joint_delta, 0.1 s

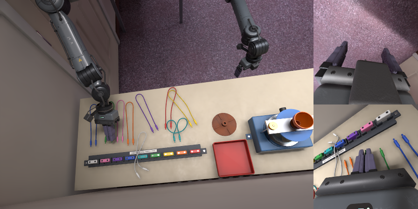R joints 78 90 -110 94 -12 -22 -56, 507 -654 824, 69 -30 -66, -56 -80 -22, 7. L joints 5 -1 -17 89 6 -94 12, 444 130 629, 0 0 -100, 0 -100 0, 94. Torso joints 339. Base. Camera 790 -454 1638, -37 5 -93, 43 89 -12

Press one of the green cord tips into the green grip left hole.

R515489535524434478762493 B500500500
